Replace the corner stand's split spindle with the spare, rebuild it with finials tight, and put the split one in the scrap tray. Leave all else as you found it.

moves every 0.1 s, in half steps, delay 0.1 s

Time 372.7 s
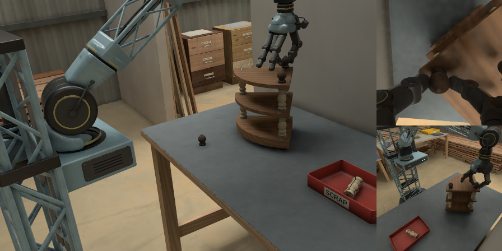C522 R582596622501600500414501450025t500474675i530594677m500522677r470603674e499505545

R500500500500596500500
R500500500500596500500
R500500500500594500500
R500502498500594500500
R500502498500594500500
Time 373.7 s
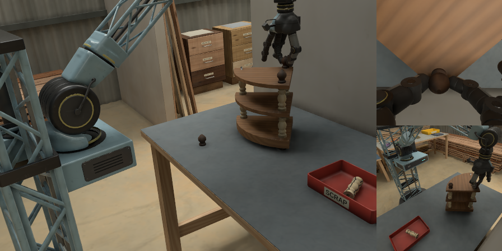C522 R582597622500600500465500594025t500474675i530594677m500522677r470603674e491503556

R498502498500596500500
R498504498498596500500
R498502498500594500500
R498502500500594502500
R498504500500594502500
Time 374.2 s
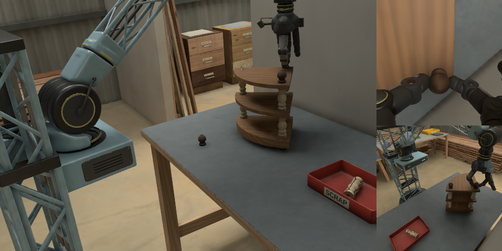C522 R582597622501600501545499589025t500475675i530594677m500522677r470603674e487503561

R498504500498594500500
R496502500498594500500e479504530
R496504500500596500500
R498504500500596500500
R498502500500594500500
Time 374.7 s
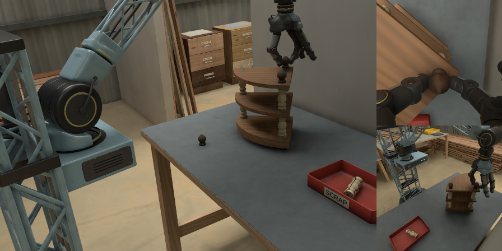C522 R582597622501600501597499526025t500475675i530594677m500522677r470603674e483504567

R498504500500594502500
R498504500500594500500
R498502500500594500500
R498502500500594500500
R498504500500596502500
